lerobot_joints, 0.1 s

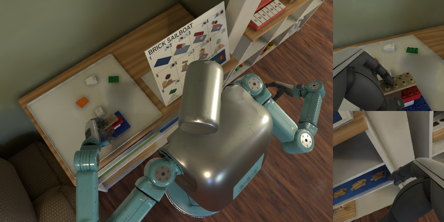R joints -53 -2 83 113 120 -93 -5, 77 -422 738, 26 79 -55, 76 -52 -40, 96, tips 15 -12 123, 21 106 124, 4 106 125. L joints 129 104 -87 142 104 -56 50, 430 258 887, -4 -58 -82, -100 4 1, 17, tips 15 -24 124, 17 -68 125, 7 -44 74. Torso joints 76. Base. Camera 99 328 1823, 22 -29 -93, -69 -72 6
{"right_j1.pos": -52.8, "right_j2.pos": -2.2, "right_j3.pos": 83.2, "right_j4.pos": 112.7, "right_j5.pos": 120.5, "right_j6.pos": -92.7, "right_j7.pos": -4.6, "right_grip.pos": 100, "right_thumb_x.pos": 15.0, "right_thumb_y.pos": -12.0, "right_thumb_z.pos": 123.1, "right_index_x.pos": 21.2, "right_index_y.pos": 105.6, "right_index_z.pos": 124.2, "right_middle_x.pos": 4.0, "right_middle_y.pos": 106.3, "right_middle_z.pos": 125.3, "left_j1.pos": 129.0, "left_j2.pos": 103.7, "left_j3.pos": -86.5, "left_j4.pos": 142.5, "left_j5.pos": 103.6, "left_j6.pos": -56.3, "left_j7.pos": 50.3, "left_grip.pos": 18, "left_thumb_x.pos": 15.4, "left_thumb_y.pos": -23.9, "left_thumb_z.pos": 124.1, "left_index_x.pos": 17.0, "left_index_y.pos": -67.8, "left_index_z.pos": 125.1, "left_middle_x.pos": 6.6, "left_middle_y.pos": -43.7, "left_middle_z.pos": 74.4, "t1.pos": 75.8, "forward.pos": 0.0, "left.pos": 0.0, "turn_left.pos": 0.0}

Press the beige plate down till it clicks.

{"right_j1.pos": -52.9, "right_j2.pos": -2.3, "right_j3.pos": 83.4, "right_j4.pos": 112.9, "right_j5.pos": 120.7, "right_j6.pos": -92.7, "right_j7.pos": -4.5, "right_grip.pos": 100, "right_thumb_x.pos": 15.0, "right_thumb_y.pos": -12.0, "right_thumb_z.pos": 123.1, "right_index_x.pos": 21.2, "right_index_y.pos": 105.6, "right_index_z.pos": 124.3, "right_middle_x.pos": 4.0, "right_middle_y.pos": 106.3, "right_middle_z.pos": 125.3, "left_j1.pos": 128.8, "left_j2.pos": 102.9, "left_j3.pos": -86.3, "left_j4.pos": 142.5, "left_j5.pos": 103.7, "left_j6.pos": -57.7, "left_j7.pos": 51.2, "left_grip.pos": 19, "left_thumb_x.pos": 15.4, "left_thumb_y.pos": -24.0, "left_thumb_z.pos": 124.1, "left_index_x.pos": 13.0, "left_index_y.pos": -72.8, "left_index_z.pos": 126.0, "left_middle_x.pos": 6.6, "left_middle_y.pos": -43.8, "left_middle_z.pos": 74.4, "t1.pos": 75.2, "forward.pos": 0.0, "left.pos": 0.0, "turn_left.pos": 0.0}
